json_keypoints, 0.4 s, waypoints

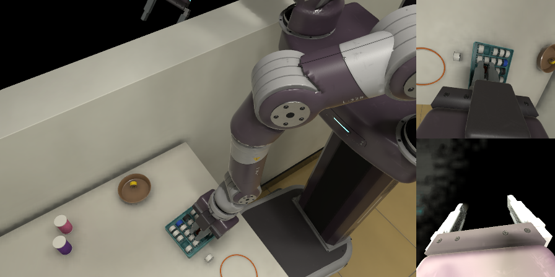R 305 -543 213, 64 23 -73, 62 -71 32, 94. L 442 42 37, 41 -9 -91, 25 -95 21, 11. Camera 563 338 856, -26 -54 -80, -90 43 1
{"right": {"points": [228.4, -570.6, 300.5, 269.7, -502.3, 194.4, 340.8, -583.6, 230.9]}, "left": {"points": [392.4, 52.6, 145.6, 445.6, 26.9, 39.9, 437.7, 56.5, 33.4]}}

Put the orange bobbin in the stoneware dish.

{"right": {"points": [228.2, -571.0, 300.7, 269.6, -502.6, 194.7, 340.6, -584.0, 231.1]}, "left": {"points": [392.6, 52.4, 149.5, 445.4, 28.5, 43.5, 438.4, 54.9, 37.7]}}
